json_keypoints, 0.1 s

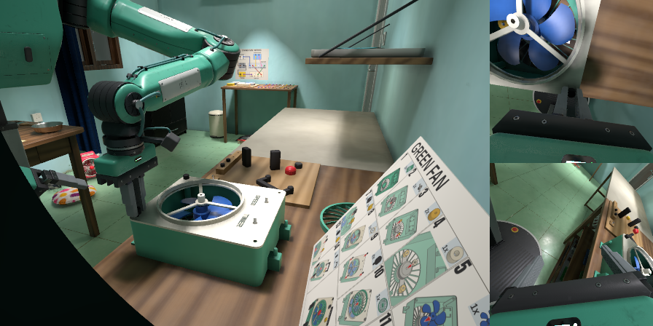R 268 -4 863, -13 81 -57, 60 52 61, 110. L 440 52 869, 0 0 -100, 17 -99 0, 14. Base. Camera 864 -255 1153, -46 81 -37, 87 49 -1
{"right": {"points": [283.6, -101.1, 931.3, 228.8, -37.7, 823.6, 306.3, 30.4, 902.7]}, "left": {"points": [440.1, 52.5, 989.0, 442.4, 35.2, 869.1, 436.7, 68.9, 869.0]}, "base": [0.0, 0.0, 0.000]}

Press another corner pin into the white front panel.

{"right": {"points": [284.1, -101.2, 931.3, 229.2, -37.8, 823.6, 306.7, 30.3, 902.7]}, "left": {"points": [440.5, 52.7, 981.3, 442.0, 42.2, 861.4, 438.6, 62.3, 861.3]}}
